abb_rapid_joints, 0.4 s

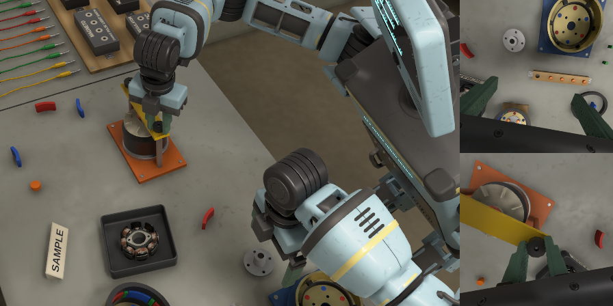R joints 134 48 -90 92 98 -98 -1, 555 -285 154, 0 0 -100, -72 69 0, 25. L joints 142 30 -87 100 -72 99 -108, 487 112 218, 1 -1 -100, 0 100 -1, 110. Torso joints 316. Base. Camera 810 479 1029, -32 -56 -76, -91 40 9
T_ROB_R: MoveAbsJ [134.0,47.8,-89.9,92.3,97.9,-98.1,-1.2], vmax, fine, tool0;
T_ROB_R: g_MoveTo 24.9;
T_ROB_L: MoveAbsJ [141.5,29.9,-86.5,100.2,-72.1,98.9,-107.7], vmax, fine, tool0;
T_ROB_L: g_MoveTo 110.0;
Set_torso [315.5];
Set_base [0.0,0.0,0.0];

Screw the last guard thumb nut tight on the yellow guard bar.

T_ROB_R: MoveAbsJ [134.5,47.8,-91.4,92.6,98.0,-97.0,51.4], vmax, fine, tool0;
T_ROB_R: g_MoveTo 0.3;
T_ROB_L: MoveAbsJ [141.0,30.0,-86.9,100.4,-72.4,98.5,-107.7], vmax, fine, tool0;
Set_torso [319.4];
